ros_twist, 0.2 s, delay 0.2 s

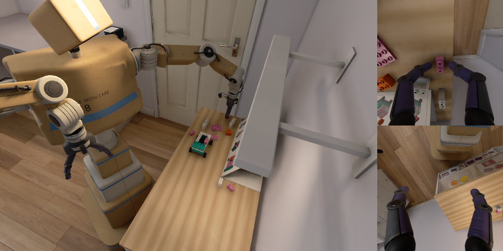R 283 -122 1043, 0 0 -100, 0 100 0, 126, tips 0 -74 146, 0 74 147. L 228 714 801, 0 0 -100, -45 89 0, 33, tips 0 25 146, 0 -25 147. Base. Camera 811 -146 1660, -53 48 -70, 63 77 5

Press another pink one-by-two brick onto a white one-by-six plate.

right_twist: {linear: {x: 0.000, y: 0.000, z: 0.000}, angular: {x: 0.00, y: 0.00, z: 0.00}}
right_gripper: {position: 0.126}
right_thumb: {thumb_x: 0.000, thumb_y: 0.000, thumb_z: 0.000}
right_index: {index_x: 0.000, index_y: 0.000, index_z: 0.000}
left_twist: {linear: {x: 0.000, y: 0.000, z: 0.000}, angular: {x: 0.00, y: 0.00, z: 0.00}}
left_gripper: {position: 0.025}
left_thumb: {thumb_x: 0.000, thumb_y: -0.024, thumb_z: 0.004}
left_index: {index_x: 0.000, index_y: 0.025, index_z: 0.000}
cmd_vel: {linear: {x: 0.000, y: 0.000}, angular: {z: 0.00}}
